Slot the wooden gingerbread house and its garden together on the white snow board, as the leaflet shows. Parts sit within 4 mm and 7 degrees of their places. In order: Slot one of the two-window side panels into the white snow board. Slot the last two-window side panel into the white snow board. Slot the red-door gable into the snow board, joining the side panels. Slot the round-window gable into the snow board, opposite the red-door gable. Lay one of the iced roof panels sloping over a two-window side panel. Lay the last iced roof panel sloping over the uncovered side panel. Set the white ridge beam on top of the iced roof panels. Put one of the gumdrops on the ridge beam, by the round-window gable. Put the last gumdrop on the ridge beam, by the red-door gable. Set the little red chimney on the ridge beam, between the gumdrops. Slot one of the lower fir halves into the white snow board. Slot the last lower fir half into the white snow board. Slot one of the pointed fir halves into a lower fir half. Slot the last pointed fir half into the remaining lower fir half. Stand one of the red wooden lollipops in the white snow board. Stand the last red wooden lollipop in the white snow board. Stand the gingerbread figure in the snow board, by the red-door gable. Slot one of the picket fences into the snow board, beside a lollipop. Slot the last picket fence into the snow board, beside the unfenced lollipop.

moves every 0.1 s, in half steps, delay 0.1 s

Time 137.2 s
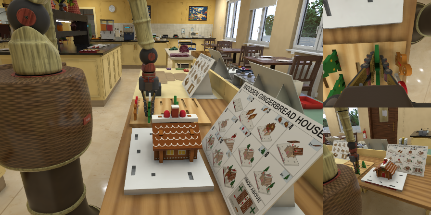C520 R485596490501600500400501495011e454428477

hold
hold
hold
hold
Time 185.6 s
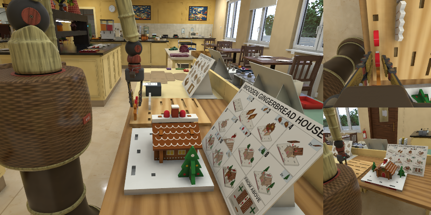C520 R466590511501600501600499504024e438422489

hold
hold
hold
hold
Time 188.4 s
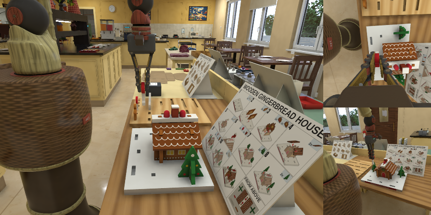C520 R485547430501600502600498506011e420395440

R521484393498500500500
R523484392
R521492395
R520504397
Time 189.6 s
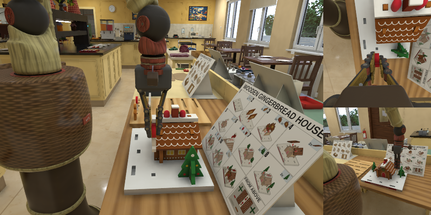C520 R495570384501600501600499507011e442414412

R496572501
R498560500
R497542503
R498522502
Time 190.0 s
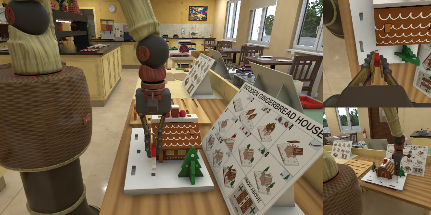C520 R495584384501600501600499507011e448423409

R498506502
hold
hold
hold
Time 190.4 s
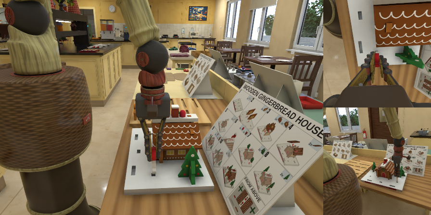C520 R495585384502600501600498507011e449424408

hold
hold
hold
R499498504
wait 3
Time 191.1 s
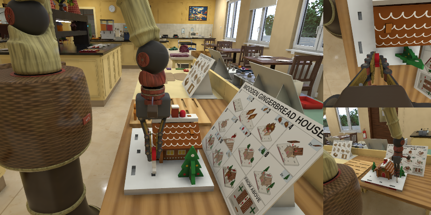C520 R495585384501600501600498507011e449424409

R496500499498500502500
R496504499
R498506500498500502500
R498508500
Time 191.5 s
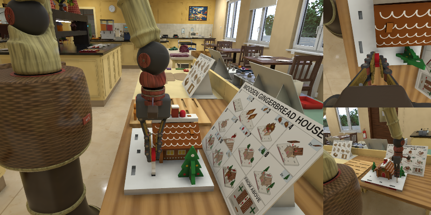C520 R495586384500600500600500507011e450425408

R498514500
R497518503
R498510502
hold
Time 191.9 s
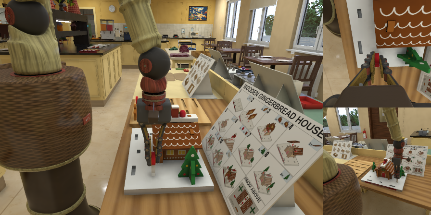C520 R495589384500600500600500507011e451428408

hold
R498500502500500500516
hold
hold
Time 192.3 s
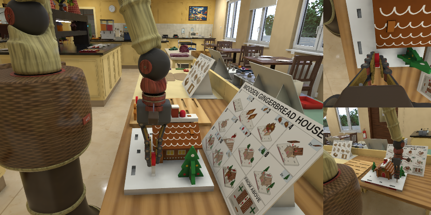C520 R495590384499600500600501507012e452428408

hold
R498496500
hold
hold
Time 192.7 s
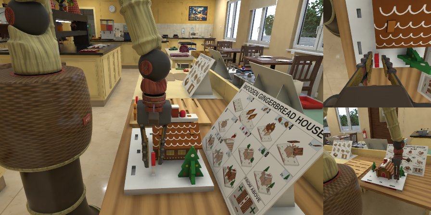C520 R495590384499600500600501507027e452428408

hold
R498466502
R497432507
R495408515
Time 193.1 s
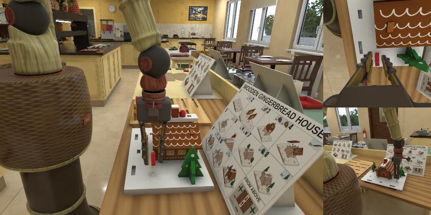C520 R495583384500600500600500507027e448423410

R491404531
R491410549
R487424569
R482444586
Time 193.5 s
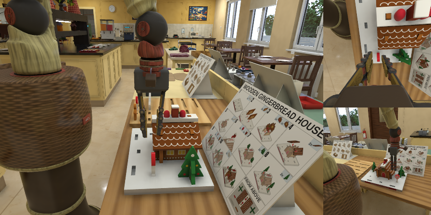C520 R493565394500600499600500507027e438409420

R479464597
R478480601
R476490602
R476496602
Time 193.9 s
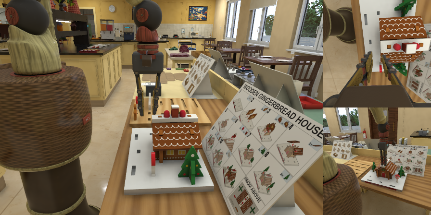C520 R488559415500600499600500507027e432403432

R476498604502502500500
R476498604
R476496602
R476496602
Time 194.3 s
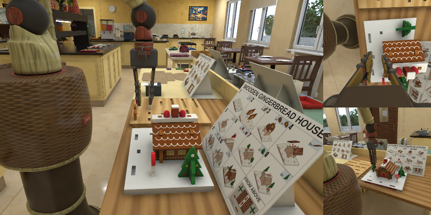C520 R484559438500600499600500506027e429401443

R476496602
R476498602
R476498602
R478496601
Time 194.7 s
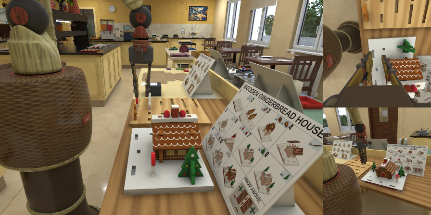C520 R479559461500600499600500506027e426399453

R478496601
R476496602
R476496602502502502500
R478496601
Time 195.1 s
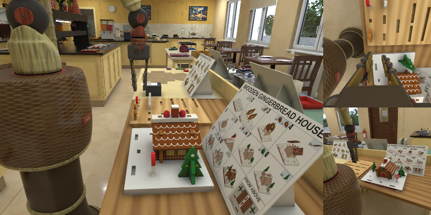C520 R474559483500600499600500506027e424400464

R478498601504500499500
R478498601504500499500
R476496602
R478500601
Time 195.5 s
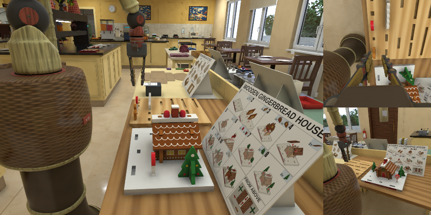C520 R470558506501600499600499505027e422401474

R479510597
R481534580
R485556561
R489568535
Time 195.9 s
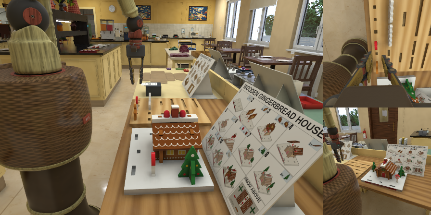C520 R466566524500600499600500505027e425407486

R495564513
R496538501
R496510499
R498496498502502498500
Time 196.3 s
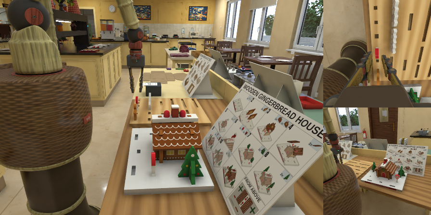C520 R466575526500600500600500505027e429413491

R498498498
hold
R498502500
R498516498
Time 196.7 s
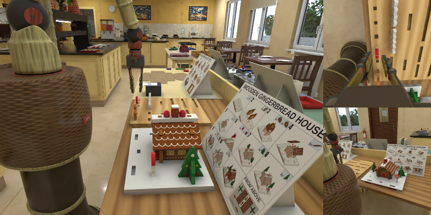C520 R466575526501600500600499505027e429414492

R497532497
R497542497
R498544498502500498500
R498544498
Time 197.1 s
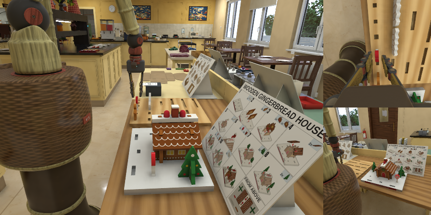C520 R466585526501600500600499505027e433420495

R498538498
R497520497
hold
hold
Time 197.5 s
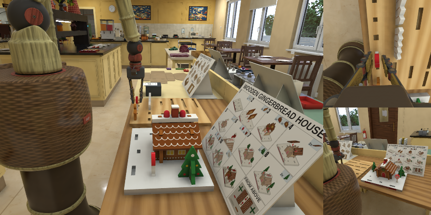C520 R466590526501600500600498505027e435424498

R498496498502500500473
hold
R500498498500500500500
hold
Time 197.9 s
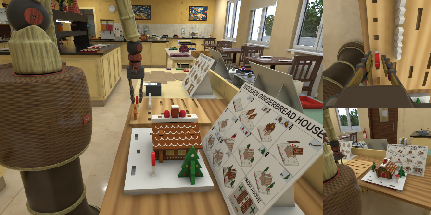C520 R466590526501600501600498504026e436424497

hold
hold
hold
hold
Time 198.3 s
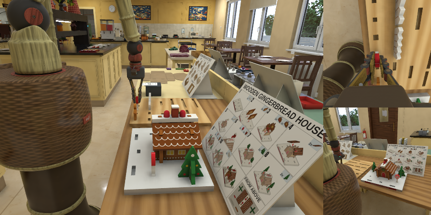C520 R466590526501600501600498504011e436424497

hold
hold
hold
hold
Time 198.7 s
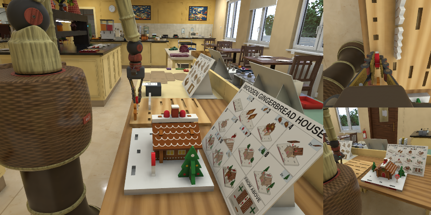C520 R466590526501600501600499504011e436424497

hold
R498496498
R497496497
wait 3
R498462498
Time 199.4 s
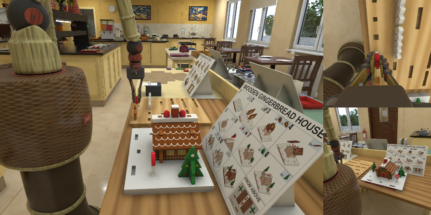C520 R466590526501600501600498504011e436424497

R499426496
R502402483
R507400466
R516410445
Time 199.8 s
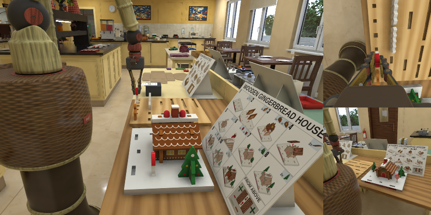C520 R467572522502600502600498505011e428410487

R524430423
R528458406
R530480395496498501500
R531494393
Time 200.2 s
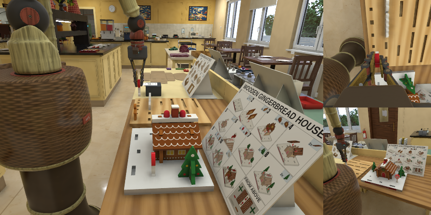C520 R473562503501600502600499505011e426403473

R531502393498498500500
R529504391
R529504391
R529504391496498499500
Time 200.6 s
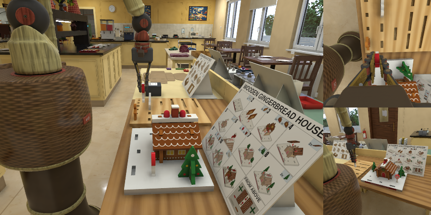C520 R480563480501600502600499506011e430403462

R529506393
R530512397
R527524404
R519548422498498500500
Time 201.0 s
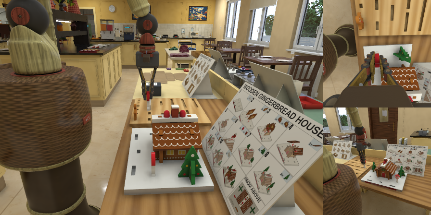C520 R487566458501600501600499507011e436405452

R514566446
R506572472
R500566490
R495546497
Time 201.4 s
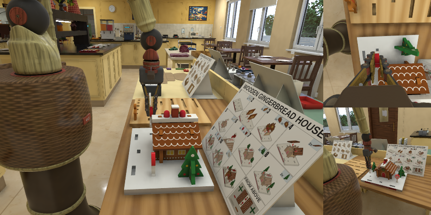C520 R490581451500600500600500508011e448416449

R493524497
R497506497
hold
hold
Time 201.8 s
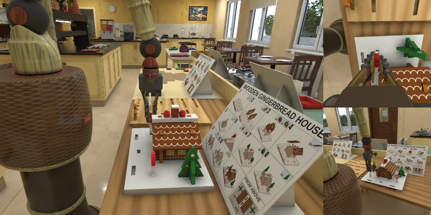C520 R489585451501600500600499508011e450418449

hold
R498502502
R498508502
R498510500
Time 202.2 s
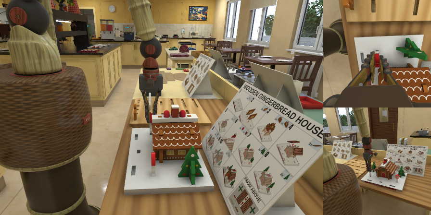C520 R490586451500600500600500508011e450419449

R498510498
R498514498
R498516498
R498510498
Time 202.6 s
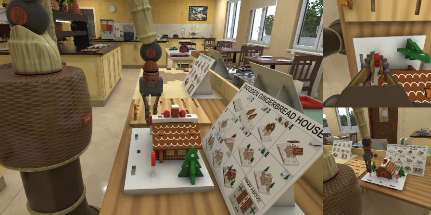C520 R490590451500600500600500508011e453422449

hold
hold
R498498498502500500516
hold
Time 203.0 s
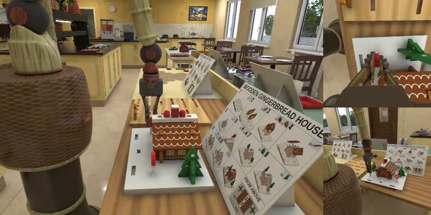C520 R490590451501600500600499508011e453422449

R498498498500500500500
hold
hold
hold
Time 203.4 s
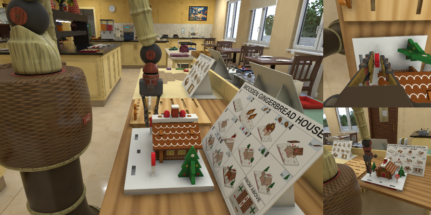C520 R490590451500600500600499508026e453422449

hold
hold
hold
R498498498
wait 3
R498468500
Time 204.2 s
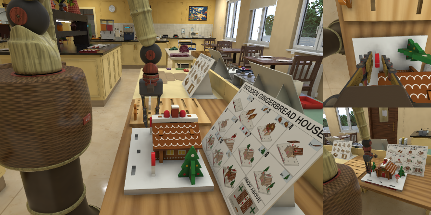C520 R490590451501600500600499508027e453422449

R495438505
R486420520
R474420539
R465436561500502500500
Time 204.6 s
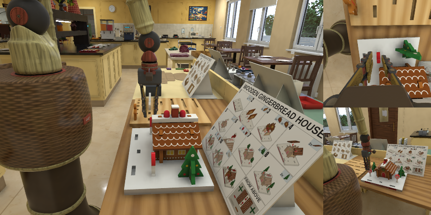C520 R487575456501600500600499508027e442411452

R456458576
R455470582500502500500
R455472582
R453472582502504502500
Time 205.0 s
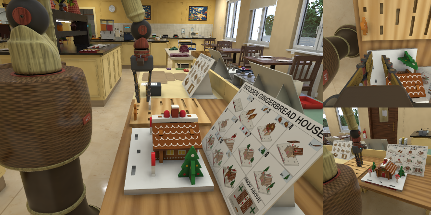C520 R478568474502600499600498507027e432405461

R451476583502504502500
R454494578
R458516567502502502500
R473542543
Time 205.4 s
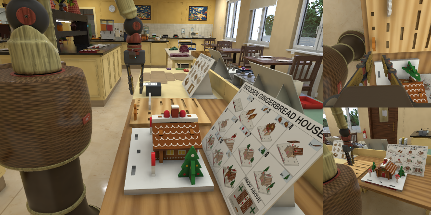C520 R468567491502600499600498504027e427404470

R488552519
R495536503
hold
hold
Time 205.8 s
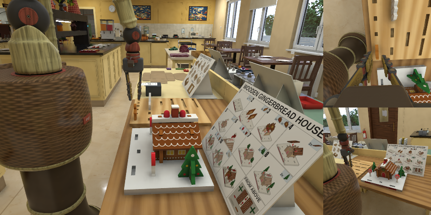C520 R467575493501600500600499504027e431409474

hold
hold
hold
R500500500
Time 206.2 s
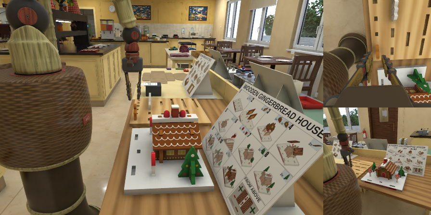C520 R467575493501600500600499504027e431409474

hold
hold
R498496498
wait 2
R500516498
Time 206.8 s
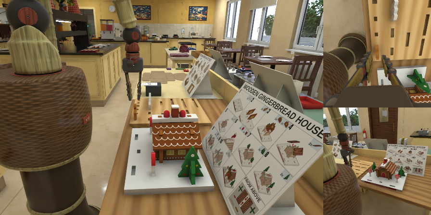C520 R467575493501600500600499504027e431409474

R500536498
R500548498
R500546498
R497544497
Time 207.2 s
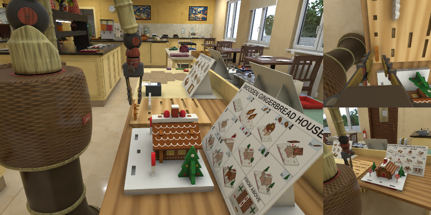C520 R468584493501600500600499504027e438416477

R497538497
R497522497
hold
hold
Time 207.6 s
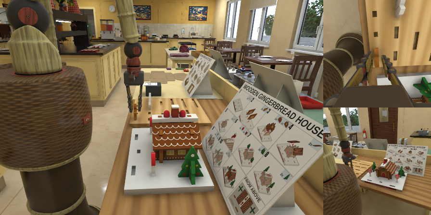C520 R468591493501600500600499504027e442421479

R496496499500498500473
R498498498
hold
hold
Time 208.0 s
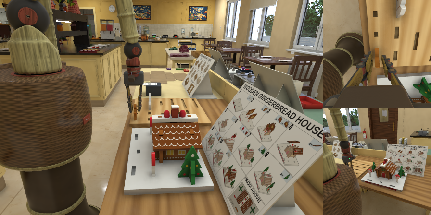C520 R467591493501600500600499505027e442421479

R498496498
hold
hold
hold
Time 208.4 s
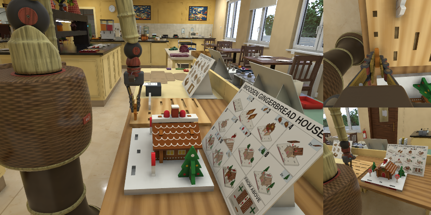C520 R468591493501600500600499505011e442421479

hold
hold
hold
hold
